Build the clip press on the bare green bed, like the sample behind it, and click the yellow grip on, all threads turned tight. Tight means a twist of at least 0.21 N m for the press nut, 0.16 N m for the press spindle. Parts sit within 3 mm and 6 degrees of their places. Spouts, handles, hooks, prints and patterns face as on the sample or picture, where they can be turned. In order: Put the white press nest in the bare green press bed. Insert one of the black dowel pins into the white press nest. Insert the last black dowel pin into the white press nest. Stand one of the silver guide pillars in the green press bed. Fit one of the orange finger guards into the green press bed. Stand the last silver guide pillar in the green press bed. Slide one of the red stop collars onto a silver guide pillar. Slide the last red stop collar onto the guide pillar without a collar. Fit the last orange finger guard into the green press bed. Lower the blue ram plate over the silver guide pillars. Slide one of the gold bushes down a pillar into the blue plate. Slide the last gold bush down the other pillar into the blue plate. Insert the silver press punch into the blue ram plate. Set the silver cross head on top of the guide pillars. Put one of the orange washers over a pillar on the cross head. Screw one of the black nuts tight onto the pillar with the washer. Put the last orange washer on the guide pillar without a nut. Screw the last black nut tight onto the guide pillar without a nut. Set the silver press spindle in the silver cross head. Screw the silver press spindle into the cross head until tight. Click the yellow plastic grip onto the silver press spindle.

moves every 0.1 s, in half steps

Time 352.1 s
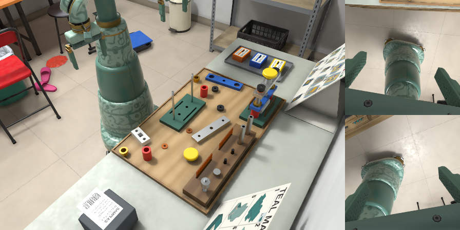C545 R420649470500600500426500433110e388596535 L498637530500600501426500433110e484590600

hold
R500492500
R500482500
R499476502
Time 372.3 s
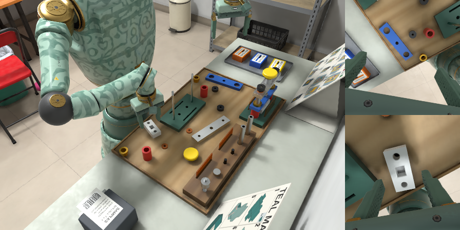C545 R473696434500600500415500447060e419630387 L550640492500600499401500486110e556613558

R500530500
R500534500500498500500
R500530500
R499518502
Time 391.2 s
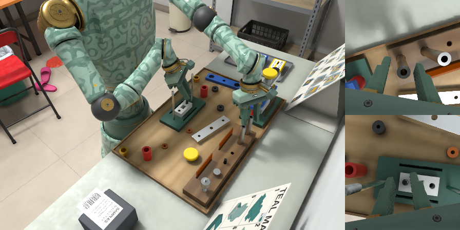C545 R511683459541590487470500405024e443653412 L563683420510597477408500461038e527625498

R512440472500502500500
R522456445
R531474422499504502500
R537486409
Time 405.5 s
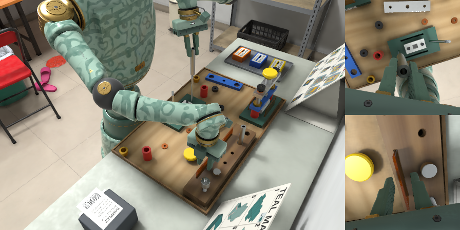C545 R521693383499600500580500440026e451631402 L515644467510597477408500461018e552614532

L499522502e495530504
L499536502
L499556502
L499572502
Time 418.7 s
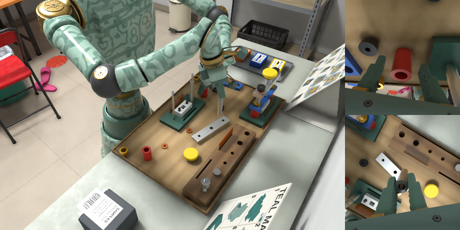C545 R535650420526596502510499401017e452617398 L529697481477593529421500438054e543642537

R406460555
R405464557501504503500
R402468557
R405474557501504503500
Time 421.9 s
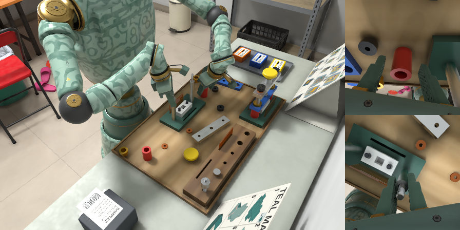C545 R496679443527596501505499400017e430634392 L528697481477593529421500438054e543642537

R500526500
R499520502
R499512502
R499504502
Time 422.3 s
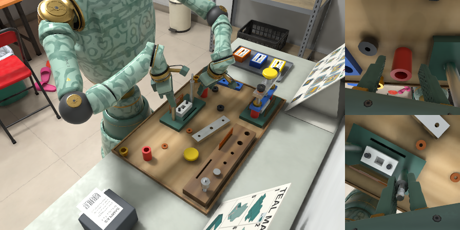C545 R496680443527596501505499400017e430634392 L528697481477593529421500438054e543642537

R499502502
hold
hold
R499500502501500503537 L499500502500500500460
L499500502500500500460
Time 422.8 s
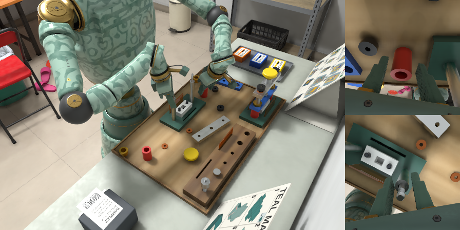C545 R496680443526596501505499400028e430634392 L528697481477593529421500438046e543642537

R500498500 L500500500500500500460
R496496499501500503500 L500496500501500498490
R480492494500500507500 L500482500501502498490
R458488487500498514500 L499462502500504500490
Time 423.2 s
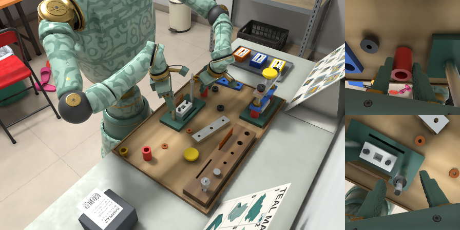C545 R493679442522597501505500400054e430633392 L529695481478593530421501439030e544641536

R432492472499496523500 L498438499500510500500
R413502454498496532500e453474476 L497420498500516500500
R413512432498496535500 L493408493502520501500
R425520418497496537500 L488404489502522501500
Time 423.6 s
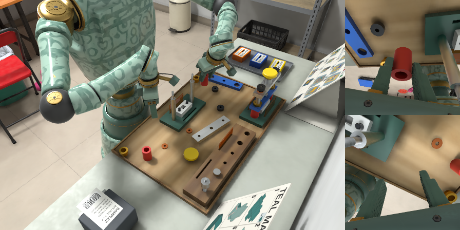C545 R479679433504600500508500400054e421627387 L528680480481593532415500447030e549629534

R445524406496496538500 L482402483502524501500
R465526397494496537500 L478404478502524501500e507400457
R487528397496496536500 L471410471502522501500e498402453
R504528404497496534500 L464416464500522500500e485412447
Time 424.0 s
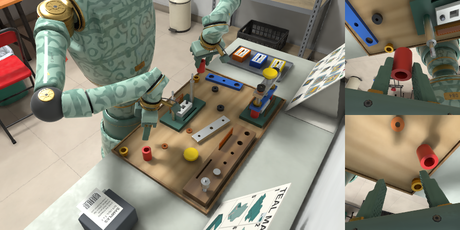C545 R471685410475597498511501401054e417624385 L522658474487593535407500464030e551609526

R512526424496496528500 L460434459500520500500e476428443
R514522450496496521500 L460458459500518500500
R509514475 L468490469500514500500
L480516479500510500500
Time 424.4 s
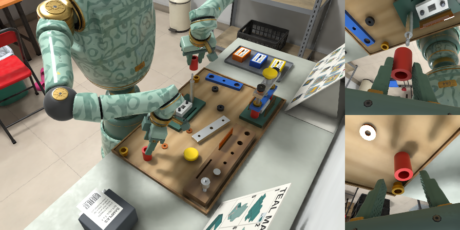C545 R473689401463593496513501401054e424624387 L516651467491593537403501475030e545599515

R500500500 L491530492
L497532498499502502500
L499536502
L499538502
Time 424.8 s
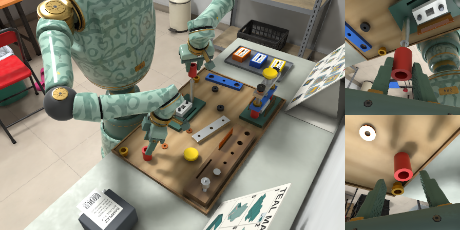C545 R473689400463593495513500401054e424625387 L515659466491592537403500477030e544605513

L499536502
L500532500
L500518500
hold
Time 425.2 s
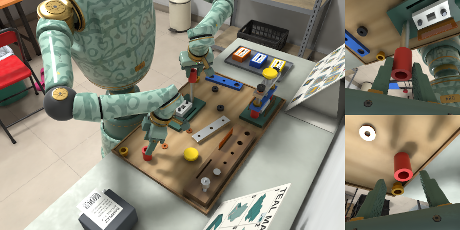C545 R473689400463593495513500401054e424625387 L515664466491593537403500477030e544610513

hold
hold
hold
R498516499 L501502503
R499530497 L501504503498500499500
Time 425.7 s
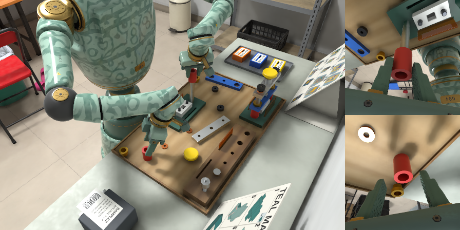C545 R473692400463593495513500401054e424625387 L515665466491593537403500477030e544610514

R499536497 L499504502e501514506
R498530499 L499504502
R499518502 L499506502
L499506502
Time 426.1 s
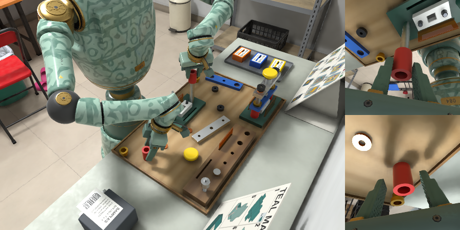C545 R473697400463593495513500401054e424629388 L515666466492593536403500477030e544612514

L499506502
L500504500
L500502500
hold
hold
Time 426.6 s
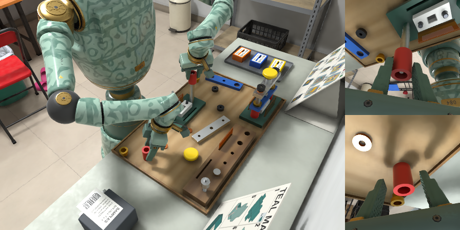C545 R473697400463593495513500401054e424629388 L515667466492593536403500477030e544613514

hold
L499516502
L502536501
L502556501
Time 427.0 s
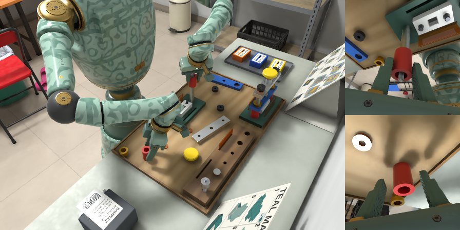C545 R473697400463593495513500401054e424629388 L515672466491593536403500477030e544616514

L500568500
L500576500
L500576500e481564507
L499564502e482558509
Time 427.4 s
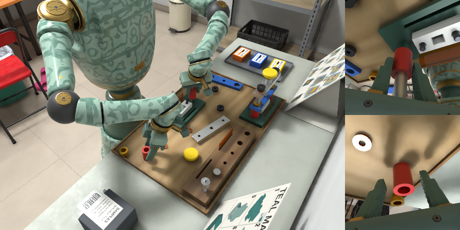C545 R473697400463593495513500401054e424629388 L515686466492593537403500477030e540627515

L499548502
L500528500
L500514500
hold
hold
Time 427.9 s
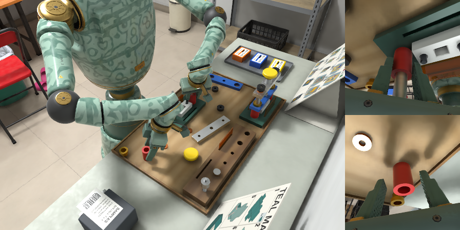C545 R473697400463593495513500401054e424629388 L515693466492593537403500477030e538633516

R500500500499500502460 L502502501499500502518
R500500500499500502460
R500498500500500500460
R500496500500500500470 L500494500498498499500
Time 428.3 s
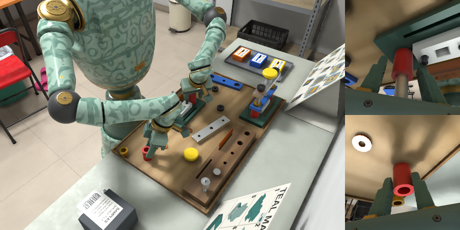C545 R473697400462593495513500401030e425629388 L515694466491593536403499477048e538634516

R499484502 L501480491497492498500
R501466506 L508462481494484498500
R509450518 L518442476492476497500
R518440534500502500500 L531430479491470496500
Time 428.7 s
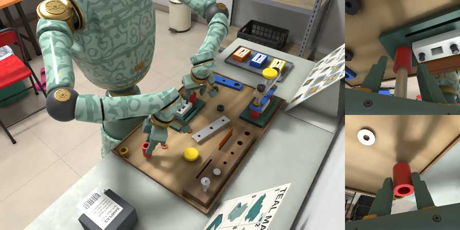C545 R473692401463593495513500401030e425625387 L516688464489594532405500470048e541628516

R527430549500504500500 L548436496489468495500
R532424560 L563450518487466494500
R533422565502504501500e552450508 L566472542488466492500e541490575
R535424567502506501500e553450514 L564494559490466493500e535506588
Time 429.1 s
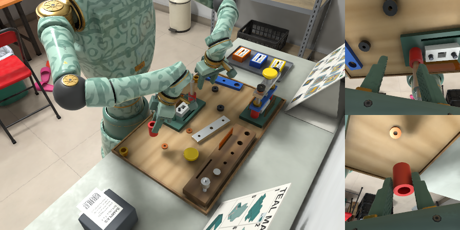C545 R480675413463593495511500401030e434615388 L529676466487597520416500445048e548621526

R537428568e557448519 L555512568490466493500e528514598
R538428569500504500500e558444524 L550520572491466492500e520514600
R537432570500504500500e558446529 L544530575492466490500
R537434570500504500500e558448536 L538532573492466490500
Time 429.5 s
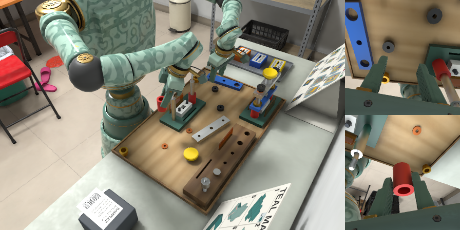C545 R488660427463593496508499400030e447603393 L540680481489599510433500426048e553625547

R537444570502504501500 L532536572492468490500
R535456567 L527536571494472491500
R526484551500502500500 L523544570494484491500
R518506531 L519548568495494489500
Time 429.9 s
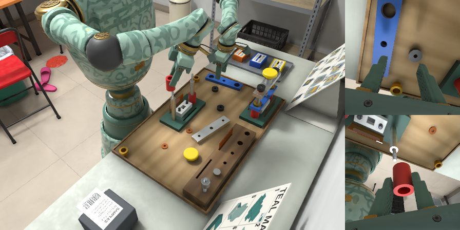C545 R496652441462592497506500400030e457595401 L547688496495600503448500414048e552628566

R508522513501502498500 L512546554495500489500
R502530504 L507540536496500492500
R498536499 L503524517
R498538499
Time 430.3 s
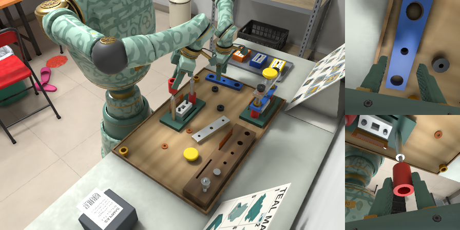C545 R497658443462593498505500400030e459600402 L549696504500600500449500414048e549631576

R500536500
R500532500e500532500
R499518502
R497506501
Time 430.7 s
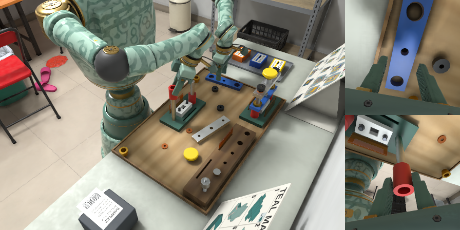C545 R497664443462593498505500400030e459606402 L549697504500600500449500414048e549631576

hold
hold
R498502499 L500516500500500500503
R498504499 L500532500
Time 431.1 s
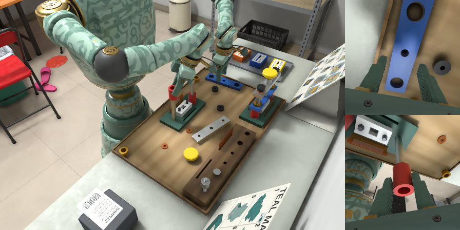C545 R497665442463593498505500400030e459606402 L549699504500600501449501414051e549632575

R497504501 L500536500
R499504502 L500530500
R499504502 L500516500
R500506500
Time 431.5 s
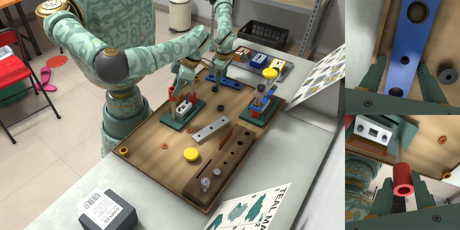C545 R497666443463593498505500400030e458607402 L549704504500600500449500414051e548635575

R498506499 L499500502
R497504501
hold
R500500500
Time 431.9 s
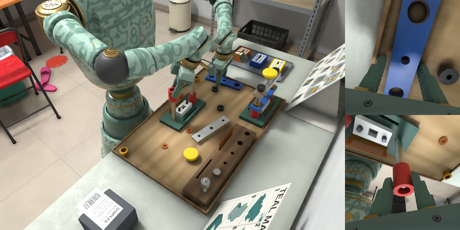C545 R496667443463593498505500400030e458608402 L549704504500600500449500414051e547635575

hold
hold
R499516502
R499534502
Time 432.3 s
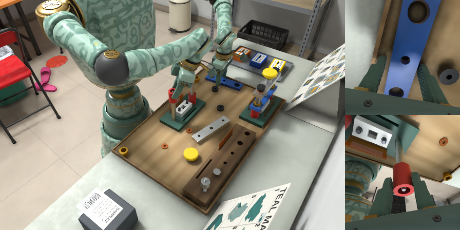C545 R497669443462593498505500400030e458609402 L549704504500600500449500414051e547635575

R499556502
R500570500
R498578499e493566510
R498576499
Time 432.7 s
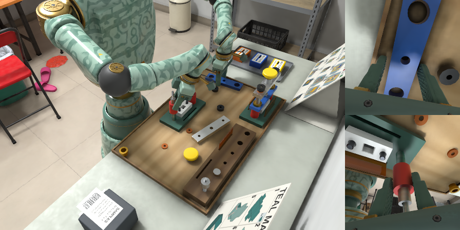C545 R496684442462592498505500400030e458619404 L549704504500600500449500414051e547635575

R500564500
R500548500
R499528502
R499512502
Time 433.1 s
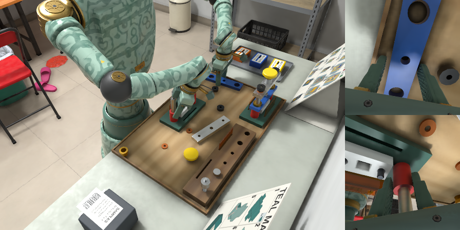C545 R497693443462593498505500400030e457627406 L549704504500600500449501414051e547635575

hold
hold
R500500500500500500512
hold
hold
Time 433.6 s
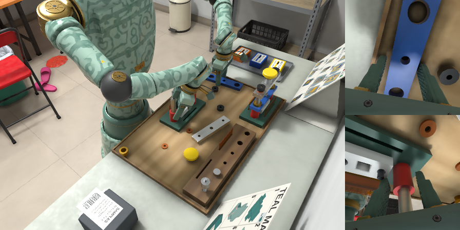C545 R497693442462592498505500400042e457628406 L549704504500600500449501414051e547635575

R502494501501500498500
R509482501501492496500
R522468503500484493500
R547462502502476489500
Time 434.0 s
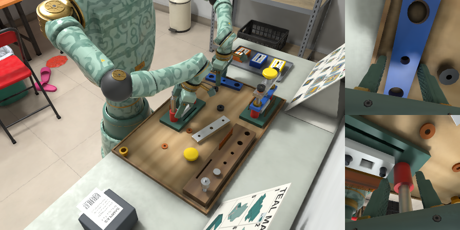C545 R499690443465594496511500401042e458626406 L549704504500600500449501414051e547635575

R568462499503470488500
R581470494502468487500e530498534
R587478486503468485500e528510538
R584484474506466484500
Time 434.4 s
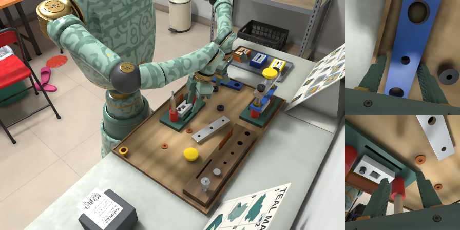C545 R515683441475597492533501406042e464625413 L549704504500600500449501414051e547635575

R581488465506464484500
R576494455506466484500
R571496444507466486500
R560500435507466486500
